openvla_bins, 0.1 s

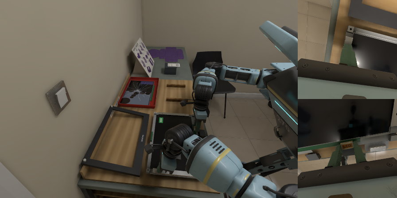R 253 148 816, 1 86 51, 11 -51 86, 31. L 45 285 624, -26 78 57, 10 -57 82, 0. Base. Camera 656, -2 -82 -57

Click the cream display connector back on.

127 129 128 131 129 127 35 128 128 128 128 128 128 0 128 128 128
